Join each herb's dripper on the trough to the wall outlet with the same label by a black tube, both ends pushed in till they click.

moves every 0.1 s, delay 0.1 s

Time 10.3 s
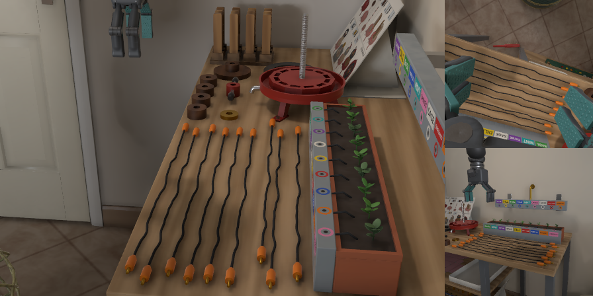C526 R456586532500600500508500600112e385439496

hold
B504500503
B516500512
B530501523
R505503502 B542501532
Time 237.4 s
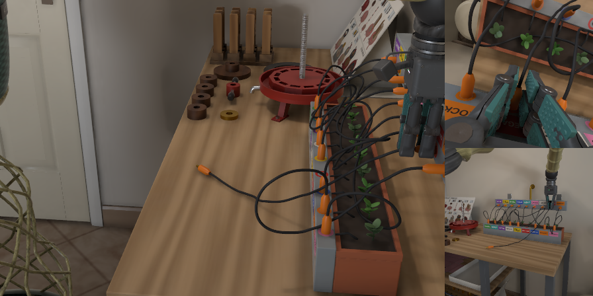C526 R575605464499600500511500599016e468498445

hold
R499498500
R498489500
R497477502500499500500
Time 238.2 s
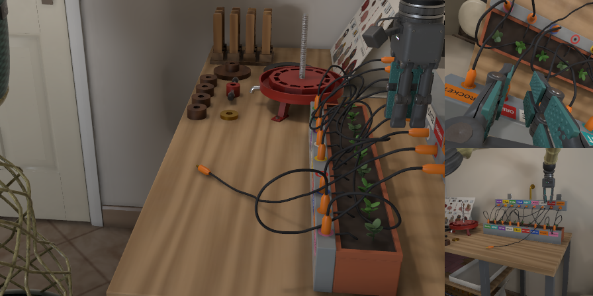C526 R568591469499600500496500600032e462489443

R459503538500466501500e484488487
R459505539500465501504e486490489
R458505539500465500500e488492491
R457504539501466500503e490494492
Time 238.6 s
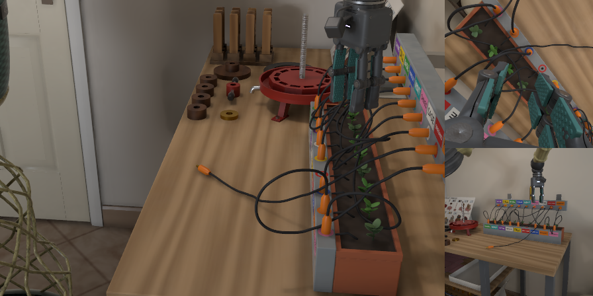C526 R551592485500600499448501586040e455482438

R457507539501466501500e493497493
R458512539500466501500e497500495
R459519539500466501500e502504498
R458525539501466501500
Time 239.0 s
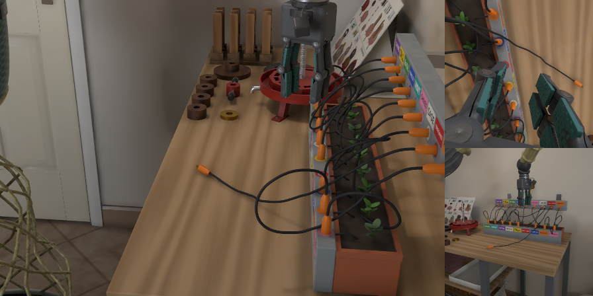C526 R533596502501600499413501549043e451480435

R458531537501467501500
R460534536501468501503
R461537536501469501500e516513511
R461540535501470500500e519516514
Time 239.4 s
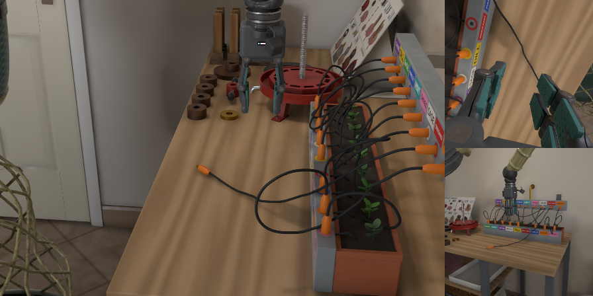C526 R515610518500600499400500501046e455482438

R462540534501470500500e521516519
R462538533501470501500e522516524
R467534530500474501500e521516523
R474527524501479500500e517514521
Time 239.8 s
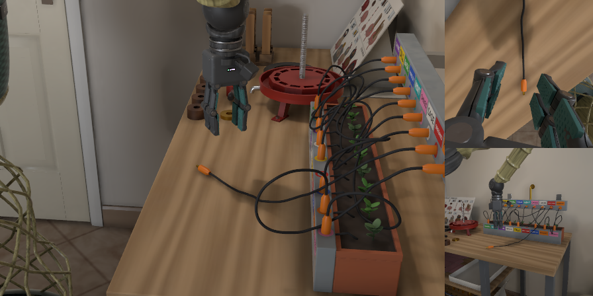C526 R498627532500600500409500458046e464489447

R484516514501487500500e509507512
R494505504
hold
R500499500
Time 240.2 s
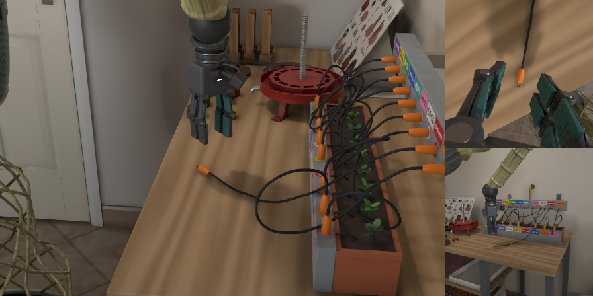C526 R493633537500600500417500444046e469492453

R500501501500500500485
R499513500500497500500
R498529498500493500479e511517505
R498539497500492500500e514523506
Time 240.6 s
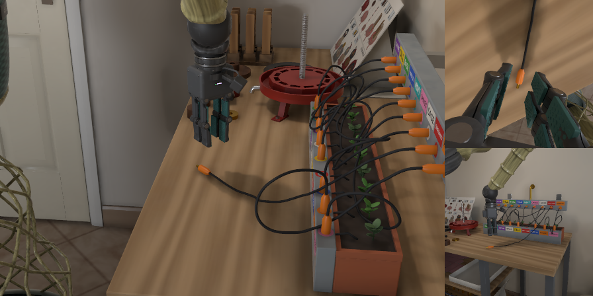C526 R493636537500600500419500442027e470493454

R498540497500494500500e515526510
R498532499500496500500
R499522500
R500514501
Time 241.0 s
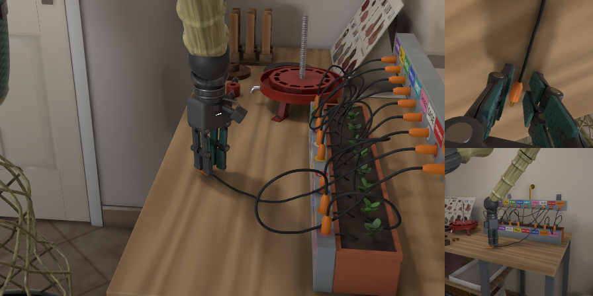C526 R492652536500600500424500435024e476503458

R500510500
R500506500
R499503500
R499502500
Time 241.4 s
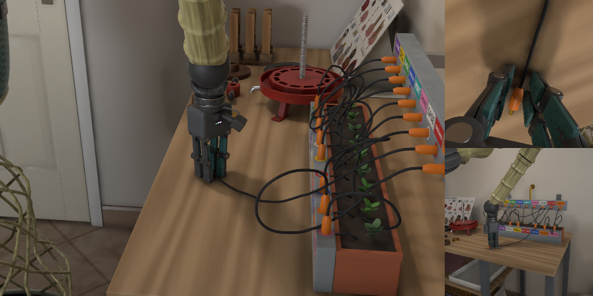C526 R492656536500600500424500435024e477506460

hold
R499502500500500500490
R499502500500500500490
R500502500500500500490
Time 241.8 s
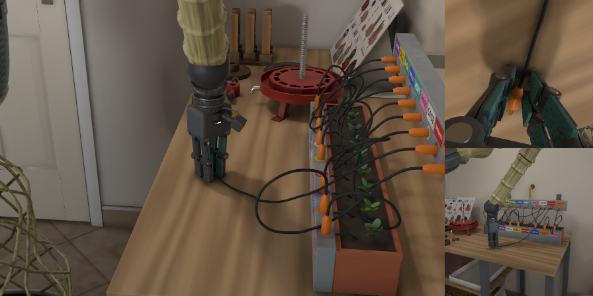C526 R492656536500600500424500435014e477506460

R500502500500500500493
R500502501500500500493
R500502501500500500493
hold
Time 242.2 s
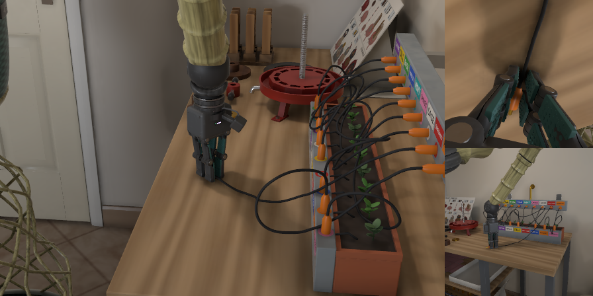C526 R492656536500600500424500435013e477506460

hold
R505487497497500498500e496489501
R510471493493501495500e492475504
R516454489490501492500e486459509
R519445486487500489500e482450515
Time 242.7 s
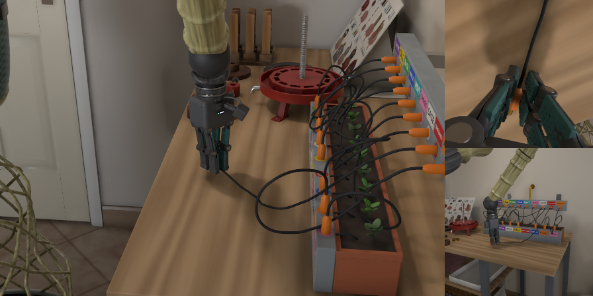C526 R495648534505600494424500435013e476501460

R522441484485500488500e480448519
R526442482484500487500e479450524
R529445480481500485500e480453531
R531448477479501483500e482459539
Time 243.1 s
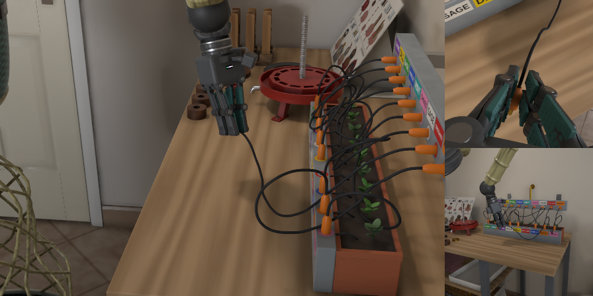C526 R505623526523594474424500435013e467480467

R536453475477501480500e487466548
R540459472474501479500e492475556
R541465471473501478500e498487560
R541469471473500478500e503497561
